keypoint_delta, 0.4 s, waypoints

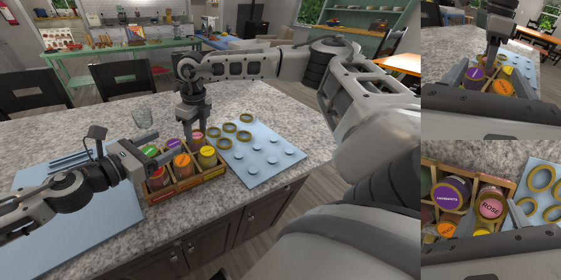R -46 332 404, 0 100 0, 56 0 83, 59. L -120 287 312, 63 14 76, 77 0 -64, 81. Base. Head -35 42. Camera 426, 0 66 75, 100 0 0

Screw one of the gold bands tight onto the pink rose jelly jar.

R500503501486500535514500463 L500500500499500500499500501 B500500500
